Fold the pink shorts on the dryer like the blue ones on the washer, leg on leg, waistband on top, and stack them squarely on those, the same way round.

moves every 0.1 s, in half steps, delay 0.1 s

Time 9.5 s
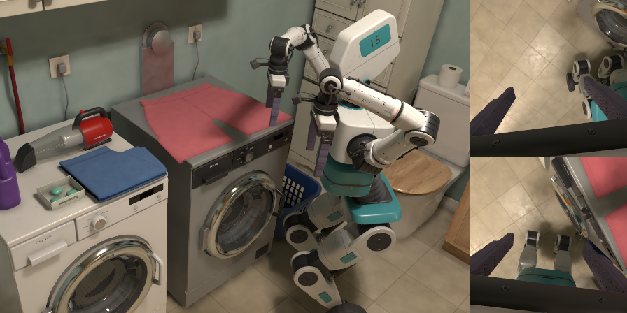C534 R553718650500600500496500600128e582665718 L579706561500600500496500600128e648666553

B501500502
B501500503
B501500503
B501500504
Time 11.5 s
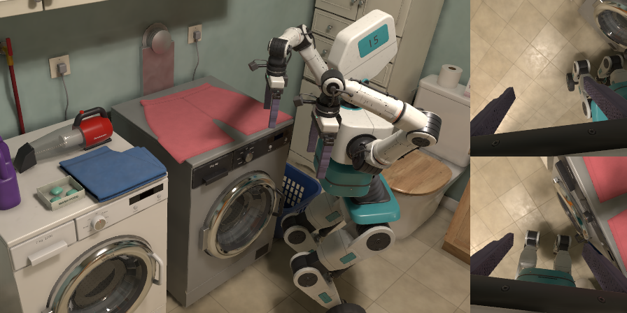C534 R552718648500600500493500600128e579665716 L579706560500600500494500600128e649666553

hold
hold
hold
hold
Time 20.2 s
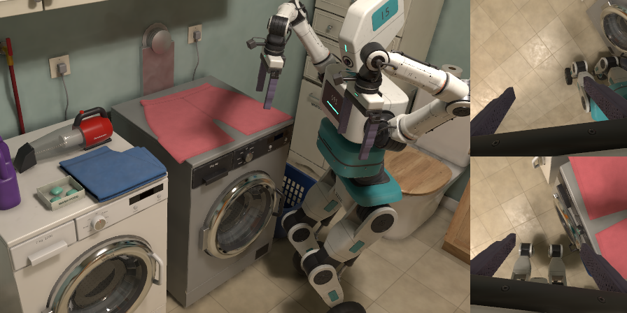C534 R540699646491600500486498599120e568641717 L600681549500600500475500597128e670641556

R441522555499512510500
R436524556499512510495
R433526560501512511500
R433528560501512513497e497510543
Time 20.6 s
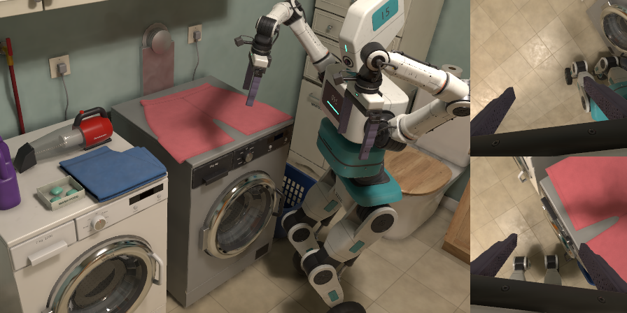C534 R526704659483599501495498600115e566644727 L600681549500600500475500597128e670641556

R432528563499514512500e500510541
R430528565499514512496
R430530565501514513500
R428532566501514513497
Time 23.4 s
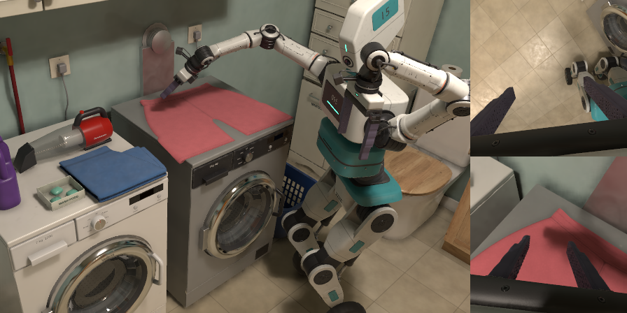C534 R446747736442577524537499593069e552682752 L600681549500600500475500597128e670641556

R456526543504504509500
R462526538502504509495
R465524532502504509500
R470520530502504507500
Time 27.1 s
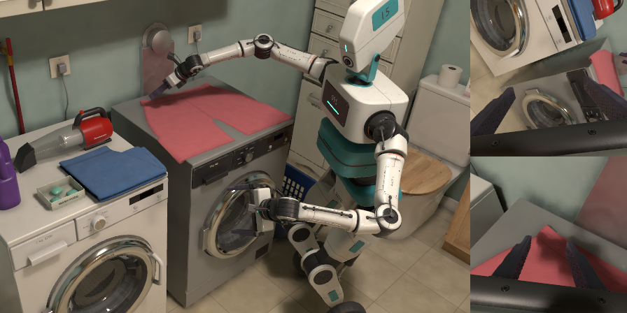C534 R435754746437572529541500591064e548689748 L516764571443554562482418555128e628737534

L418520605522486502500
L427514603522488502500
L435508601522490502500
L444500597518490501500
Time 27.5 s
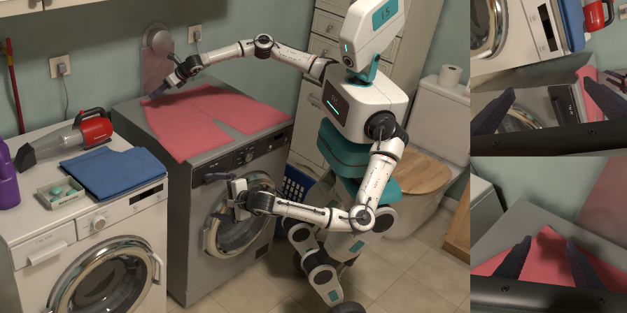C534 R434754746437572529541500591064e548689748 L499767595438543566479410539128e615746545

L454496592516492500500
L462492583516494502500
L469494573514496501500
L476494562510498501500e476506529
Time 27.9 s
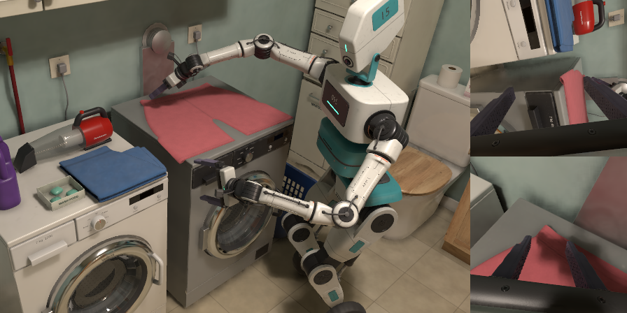C534 R434754746437572529541500591064e548689748 L491766613435536568478407529128e609750553

L483492551508498502500
L488492540506498501500
L491496527504498501500
L495498511
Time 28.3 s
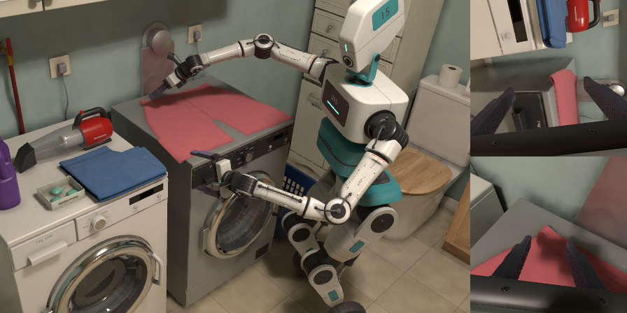C534 R434754746437572529541500591064e548689748 L487764623434531568479405523128e604751560

hold
hold
R495506505 L496502509500500500490
R489510510 L492504516500500500476
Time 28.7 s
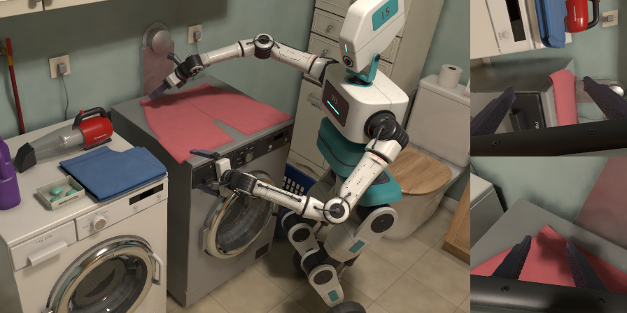C534 R434754747437572529541500591064e547690748 L487764625434531568479405523128e604751560

R487514509 L486506521
R487516511500500500497 L484508523500500500460
R484516513 L482508529
R484518513 L482508531500500500467
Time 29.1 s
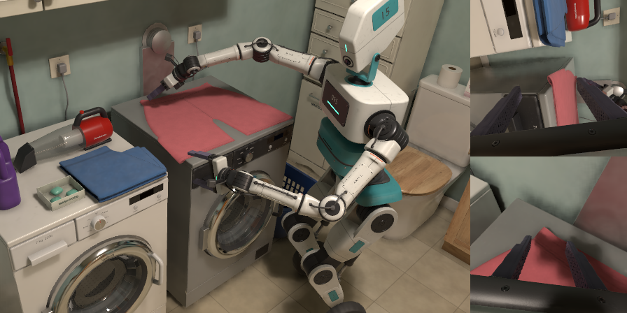C534 R431757749437572529541500591061e546693745 L483766630434531569479405523088e600752565

R485518511 L478508531
R487518509 L476508531500500500497
R490520508 L474508531
R494518507 L474510529500500500496
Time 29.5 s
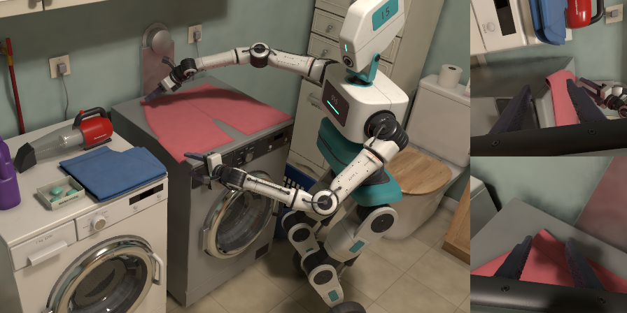C534 R428762752437572529541500591061e544698741 L478768637434531569479405522066e595751571

R495516503 L472508528
R497514503 L472508528500500500497
R500516502 L474508529
R499514504 L475508527
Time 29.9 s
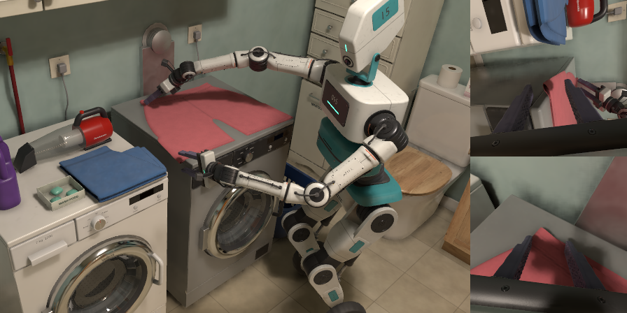C534 R428765752437572529541500591061e544701740 L472769643435531569479405522059e590749579

R498512501 L478506523
R498512500 L478504521500498500495
R500508500 L481504520
R500506500500500500497 L483504516
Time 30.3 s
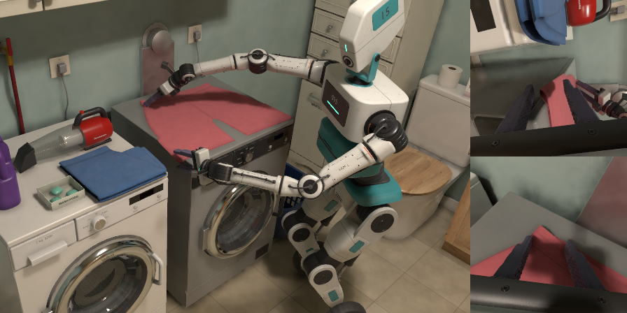C534 R427767753437572529541500591061e543702739 L468771648434530569479405522054e585746587

R500506500500500500509
L498502501
hold
hold
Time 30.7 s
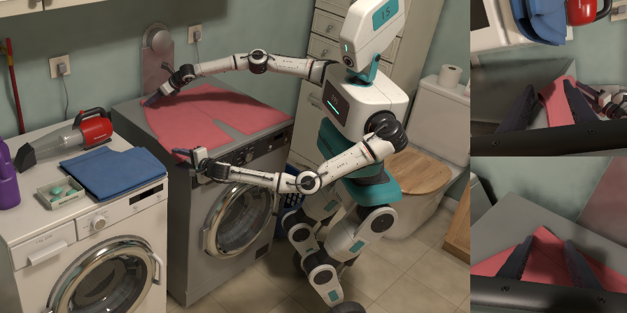C534 R427767753436572529541500591060e543703738 L467771649434531569479405522054e584745588

hold
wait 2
R500506500498500500492 L498502500500500500494
hold
L500500502
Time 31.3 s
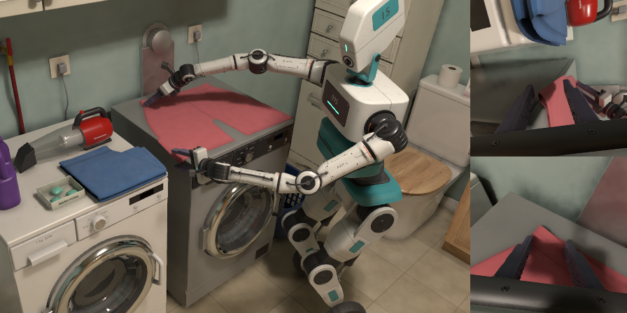C534 R427767753436572528541500591060e543703739 L466771649434531569479405522048e584745588

hold
hold
hold
R502506500500500498495 L498500500500500498495
R503506503
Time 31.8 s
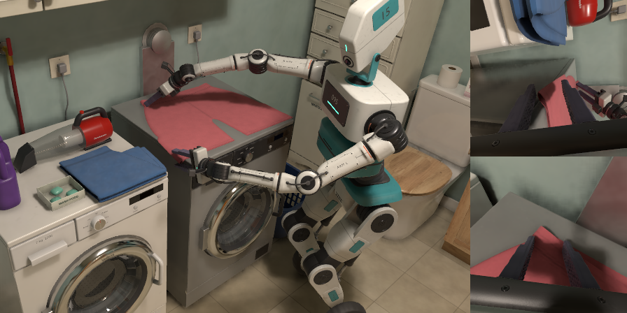C534 R427767753436572529541500591048e543703739 L466771649434531569479405522043e584745588

R503506505500500500493 L500500500500500500494
R504506507
R504506509498500500494 L500502500500500500495
R504506509
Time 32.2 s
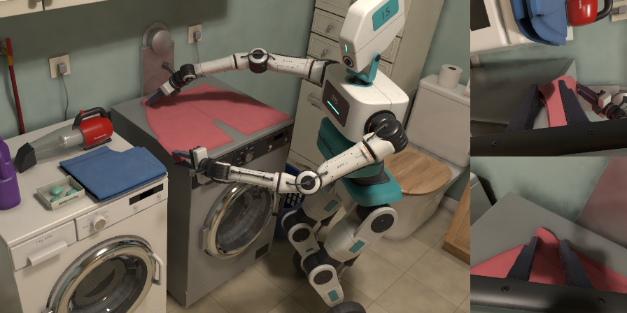C534 R428767753436571529541500591035e544702740 L466771649434531569479405522032e584745588

R504506509500500498494 L500502502500500500494
R504506509
R504506509500502498494 L498500500500500500495
R505506512
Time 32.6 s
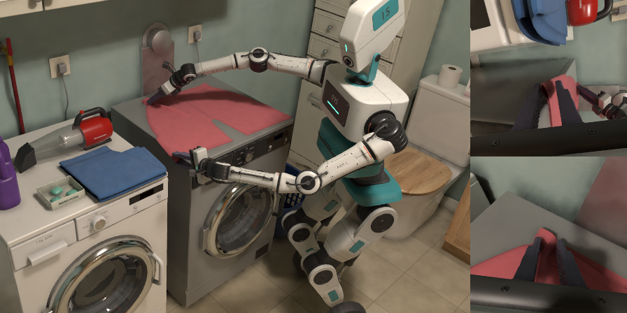C534 R428767755436572528541500591023e544702741 L466771649434531569479405522021e584745588

R504506509500500500494 L500500502500500500495
R503506511
R504506509500500498494 L500502500498500500494
R506506510
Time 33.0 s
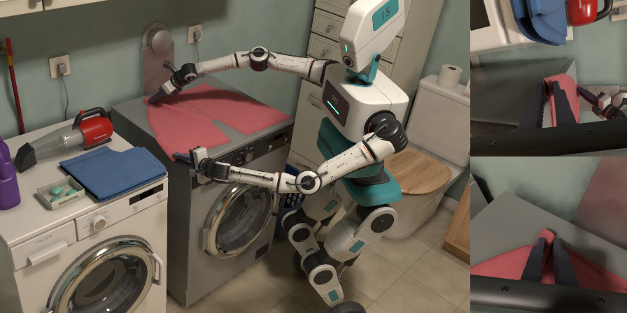C534 R429767756436571529541500591011e545701743 L467771650434531569479405522010e584745588

R506506510500500500496 L498500500500500500497
R504506509
R502506509
R502508507500502498500
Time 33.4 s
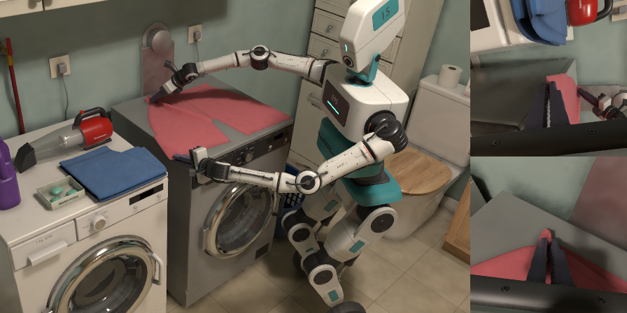C534 R429767757436571528540500591007e545701744 L466771649434531569479405522005e584744588

hold
R503506505500502498496
L500502500500500500495
hold
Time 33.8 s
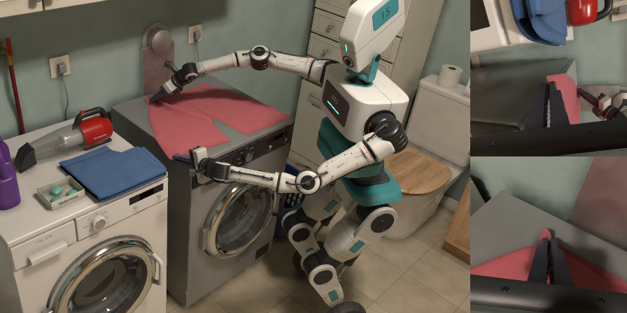C534 R430767757436571529541500591005e545701744 L466771650434531569479405522005e584745588

hold
hold
hold
hold
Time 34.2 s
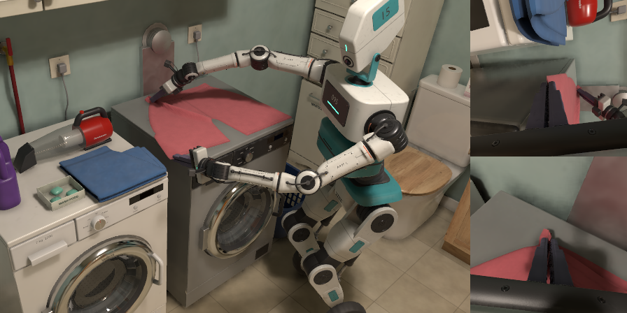C534 R430767757436571529541500591005e545701744 L466771650434530569479405522003e584745588

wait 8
L500502500500500500537
hold
hold
hold
hold
hold
hold
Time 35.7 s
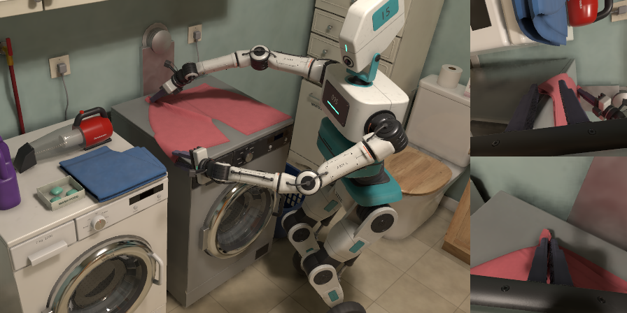C534 R430767757436571529541500591005e545701744 L467771649434531569479405522040e584745588

hold
L498500500500500500505
hold
L496500501
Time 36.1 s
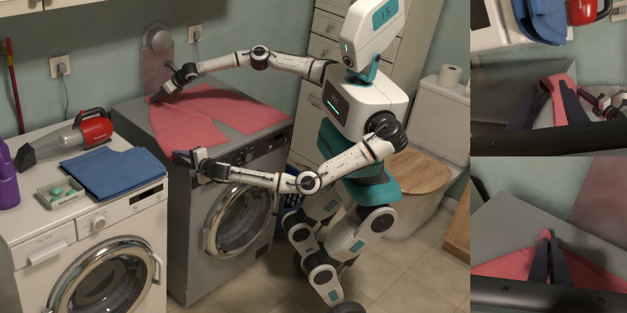C534 R430767758436571529541500591005e545701744 L466771649434530569479405522040e584745588

L493500502
L489500503
L482500508
L478500515
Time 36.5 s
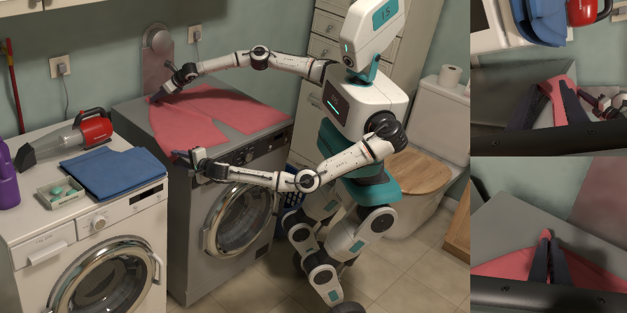C534 R430767757436571529541500591005e545701744 L464771650434530569479405522043e582742592

L477502519
L479502517498500500495
L484500515
L489500510
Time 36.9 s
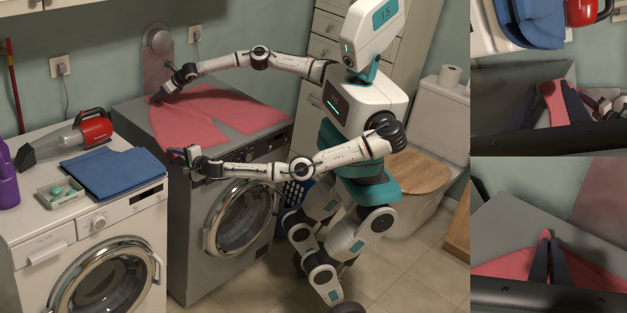C534 R430767758436571529541500591005e545701744 L460771654434531569479405522045e577733600

L495502505
hold
hold
L500502502500500500485
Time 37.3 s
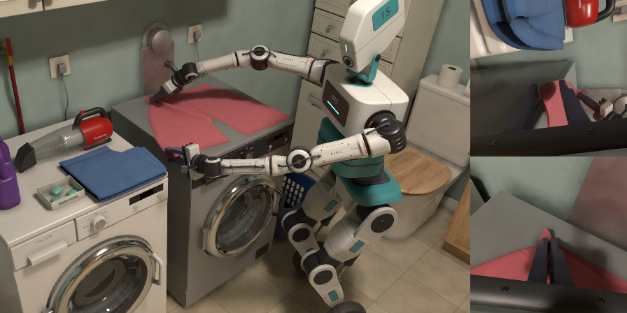C534 R430767757436571529541500591005e545701744 L459771654434531569479405522040e576731601

hold
L500500500
hold
L500502500500500500490
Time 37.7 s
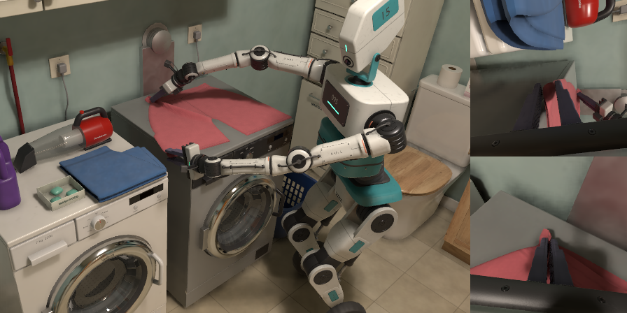C534 R430767758436571529541500591005e545701744 L459771654434531569479405522025e576731601

L500502500500500500490
L500500500500500500495
L498500500
L498502500500500500495
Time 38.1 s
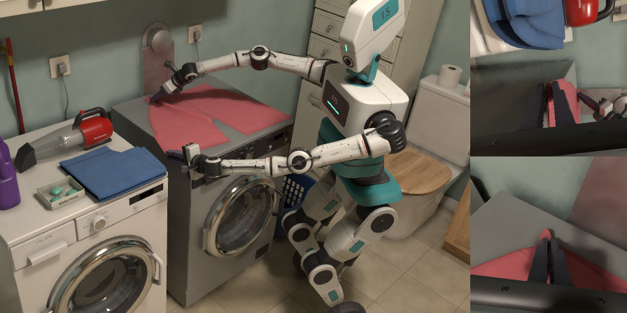C534 R430767758436571529541500591005e545701744 L459771654434531569479405522015e576732601

hold
hold
L500500502
L500500502500500500495
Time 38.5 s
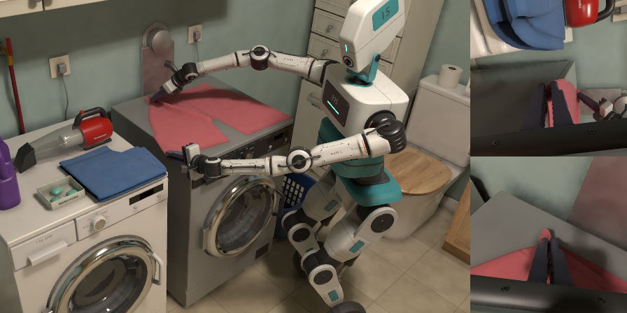C534 R430767758436571529541500591005e545701744 L459771654434531569479405522011e576731601

L500502500500500500495
hold
hold
hold
L498500500500500498490
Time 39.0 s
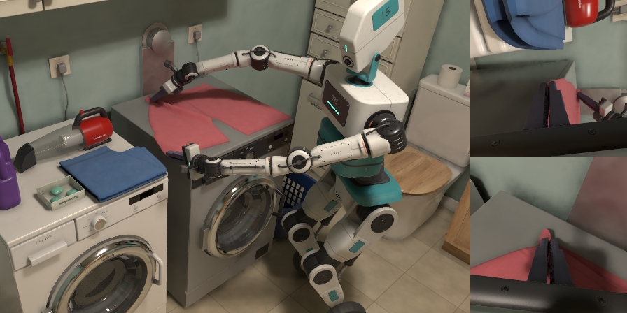C534 R430767758436571529541500591005e545701744 L459771654434530569479405522005e576732601

hold
hold
hold
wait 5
R501500504 L500488500495502503500
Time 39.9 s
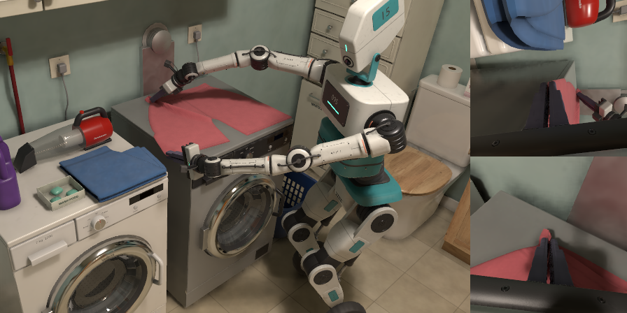C534 R430767758436571529541500591005e545701744 L459771654434531569478405522004e576730602

R501494504 L502474500492506506500
R501488502 L503468503490508508500
R501484502500498500500 L503464503490508508500
R501482504 L507458506490508508500
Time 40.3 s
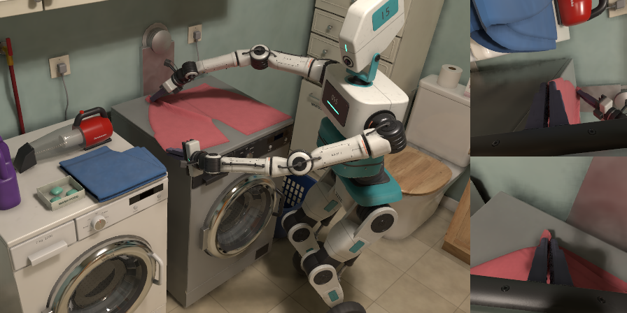C534 R430765758437572529541500591005e546699745 L460765655436532570484406529004e577733597

R501482502 L509456506489510510500
R503480503 L510454509489510512500
R505478505 L514452510487510511500e499494471
R506478508 L519450515487512511500e497488470
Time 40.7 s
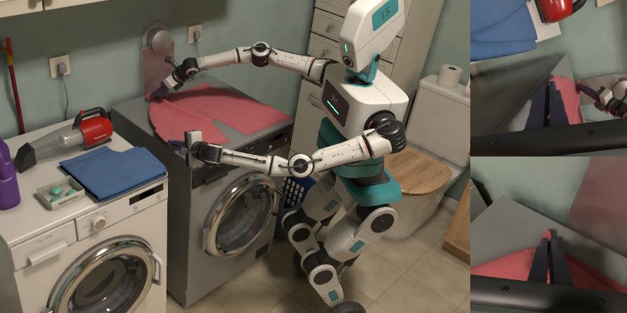C534 R430762758436572528541500591005e546697747 L461757656438533571492407536004e577733594

R508478508 L520450518487512511500
R508480508 L524448520487514511500
R510478511 L527446523486514513500
R512476511 L531448524484514515500
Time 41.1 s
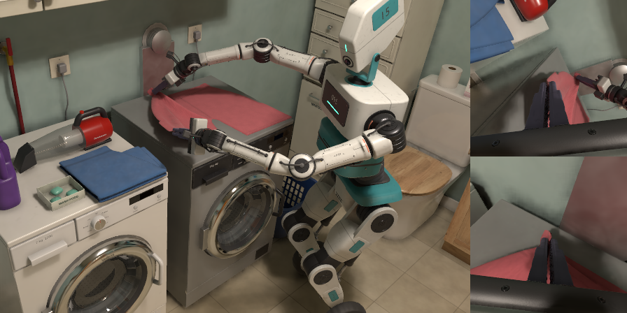C534 R432757760436572528541500591005e549693751 L466744661442536573505412547004e576729587

R514476512 L534446529484514515500
R514478512 L537446532486516513500
R515478514500498502500 L539450535486516515500
R517480515 L542450537486516515500
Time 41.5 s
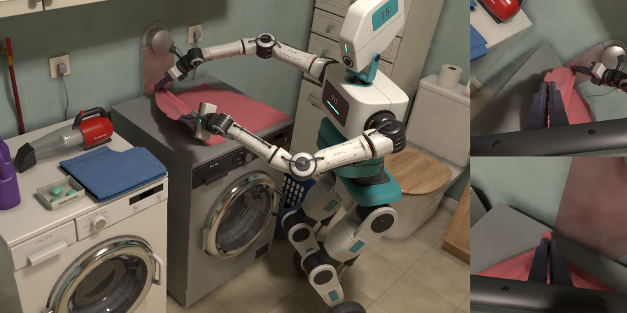C534 R435751763436572528540500592005e552690757 L474733667446538575519419555004e576726584

R518480517 L546450538486516515500
R518480517 L548454539484516515500
R518480517 L549458541485516517500
R518482517 L552460546485516517500e495476495
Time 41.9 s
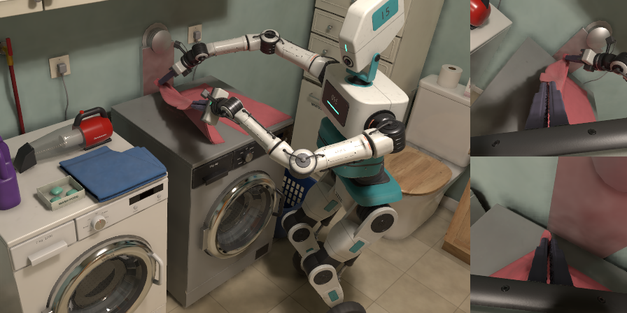C534 R439747766436571528540500592005e556688762 L484722676450541576535429561004e575722583

R520486518e518502525 L554462547486518515500
R520486518e524508529 L552464546486518515500
R522486520e522502526 L554468547488518515500
R520488519500498500500 L554472547487516517500
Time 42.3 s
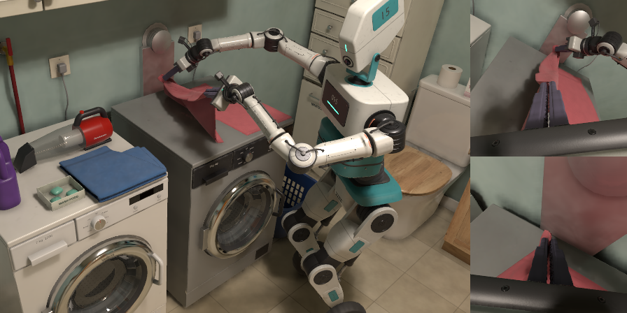C534 R444744770436571528540500592005e561688768 L496714686454543578551441563004e573716584

R520488519 L554478547487516517500
R520490519 L554480547488518515500
R520492518 L555482545488518515500
R520494518 L553486544490516516500
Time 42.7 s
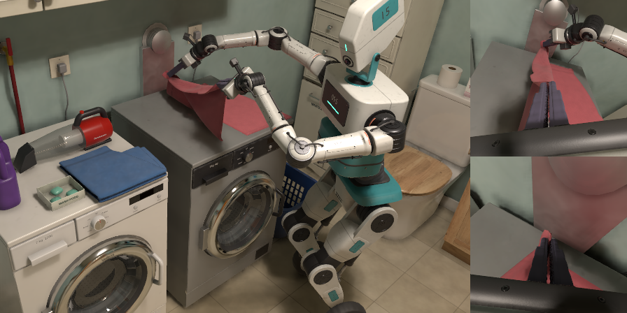C534 R448741774435571527539500592005e566688773 L508709696459545579566454560004e572713587

R520494518502500500500 L551490544490516514500
R520498518 L549494541490516514500
R518500517500500500500 L548496539490514514500
R517498515 L546498538492514515500
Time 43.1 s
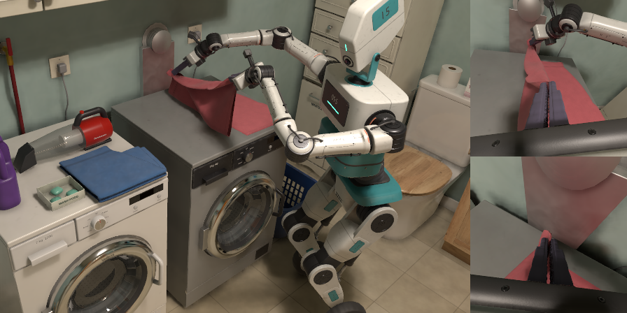C534 R453741778435571527539500592005e570689777 L519707705462547580577467555004e571710591

R517498515 L542500537492514515500
R515500514 L541502535493514513500
R515502514 L539504533493512511500e497484512
R514502512500498500500 L536506530493512511500e498484510
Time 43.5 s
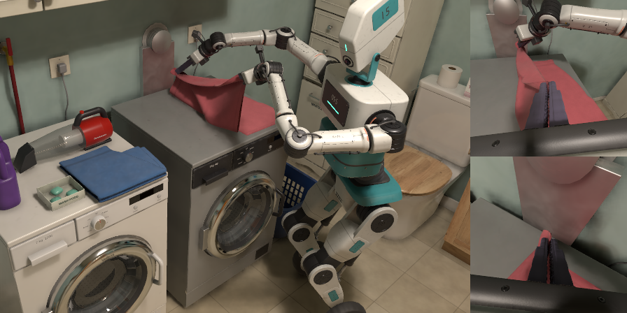C534 R457740781435571527539500592005e574691780 L528708713466548581585478549004e570708594

R512502511 L534506527493510511500e499492514
R512502511 L531506524494510509500e499500518
R510502511 L526506521496508507500e499498512
R505502505 L515504514499506506500e500500508
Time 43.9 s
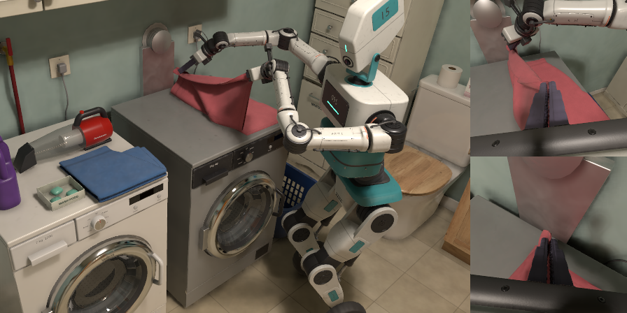C534 R459741784435571527538500593005e577692782 L535709719468549581589487543004e570707597

L505502503500502502500e500500500
L500500498e500500500
R500500500
L500498500
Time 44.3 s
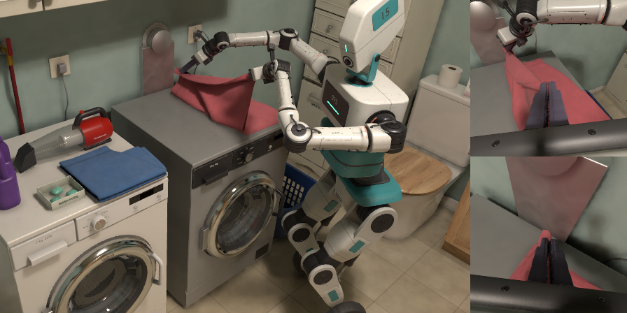C534 R460741784435571527538500593005e577692782 L536710720469549582590488542004e570707598

hold
hold
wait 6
R499500498 L500500498
R497500495 L499500498 B500500498
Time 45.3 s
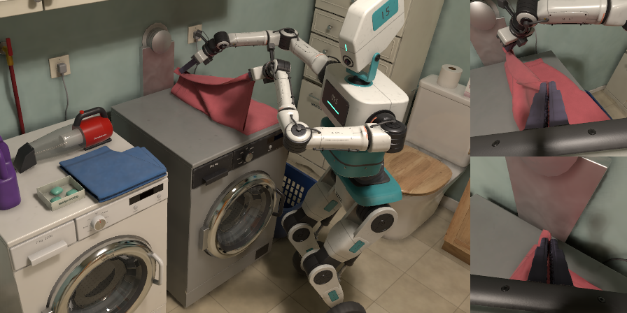C534 R460741784435571527538500593005e577692782 L536710720469549582590488542004e570707598

R494500492 L495500495500498500500 B499500495
R492500492500498500500 L496500493 B499500492
R489498487 L496500491 B498500490
R483498479500496502500 L491498487498498500500 B498500488
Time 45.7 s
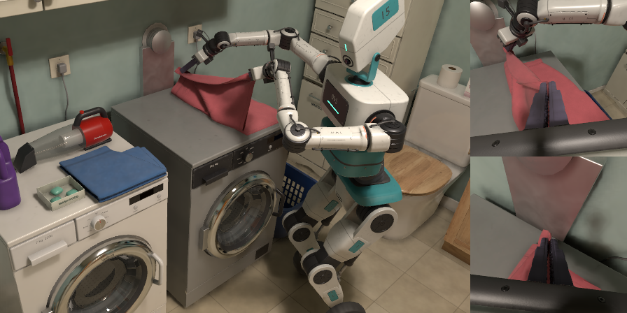C534 R461741786435571528539500592005e578691782 L537710721469549582591488541004e569707598

R478500472501496502500 L487498484500496500500 B498500486
R475500469500494500500 L486500482500494502500 B498500484
R472500464500494500500 L483500477500494502500 B498500482
R467500459500494500500 L484500475500494500500 B497500480
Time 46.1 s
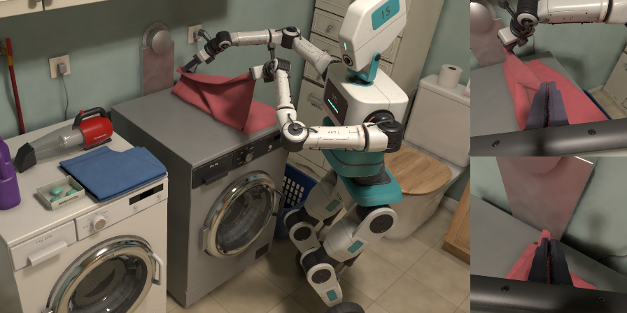C534 R463741788435571528540500592005e580690782 L537710723470549582591489540004e567707599

R464498454500494500500 L480500472500494500500 B497500479
R461500449500492500500 L479500470500494500500 B497500478
R458500446500490500500e463488468 L477498467500492500500 B497500478
R456500444500492500500 L476500465500490500500 B497500477
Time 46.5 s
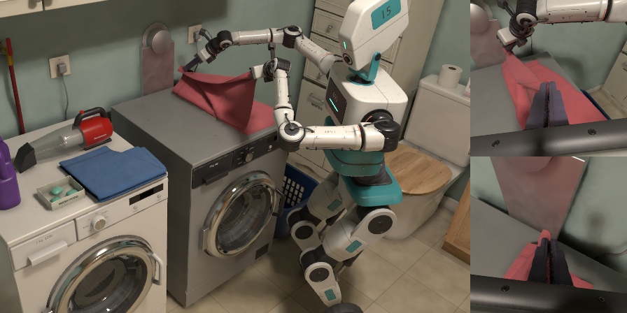C534 R464741790436571529541500591005e581688781 L538710724471548582591489539004e564708600

R455496441501492502500 L476500463498492500500 B497500477
R455500441501490502500 L476500463498492500500 B496500477
R455500441500490500500 L476498465500492500500 B496500478
R455500441500492500500 L476500465500492500500 B497500479
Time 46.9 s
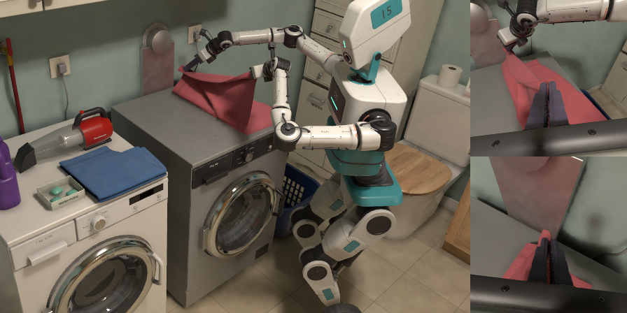C534 R464741790435571529541500591005e582687778 L539709724471549582592489539004e562709601

R455500441500492500500 L476500465500492500500 B498500480
R456500444500492500500 L478500466500492500500 B498500481
R461498449500492502500 L479500468500492500500 B497500483
R465498450500492502500 L481500470500492500500 B497500485
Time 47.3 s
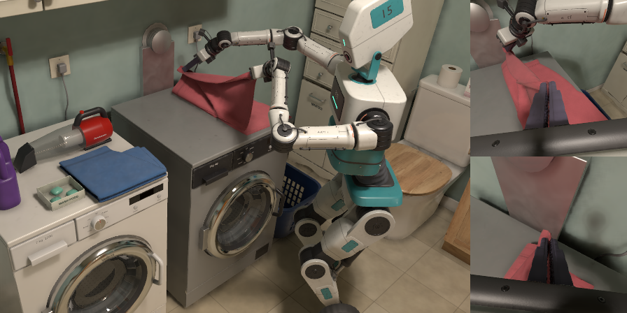C534 R463741789435571529541500591005e581688773 L538710723471549582591489539004e559710600

R468500455500492500500 L482498473500492500500 B498500487
R469500459500494500500 L484500475500494500500 B499500489
R473500466502494500500 L487500478498496500500 B499500491
R481500470 L492500483498496500500e500492485 B499500494
